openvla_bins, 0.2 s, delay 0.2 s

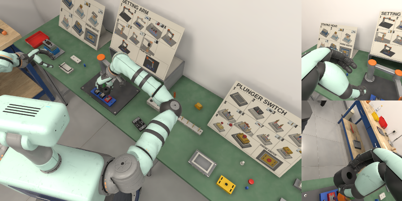R -218 -52 1048, 0 52 85, -100 6 -3, 27, tips 13 17 104, 20 58 106, 5 56 105. L -454 -179 987, 68 32 66, 12 84 -53, 38, tips 12 -14 105, 20 -64 105, 5 -65 105. Base. Camera 1089, 0 -53 -85

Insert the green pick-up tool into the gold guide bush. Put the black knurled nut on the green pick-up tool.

128 128 128 128 128 128 40 128 128 128 128 128 128 128 128 128 128 128 128 128 128 128 122 128 128 128 128 128 128 128 128 128 129 129 130
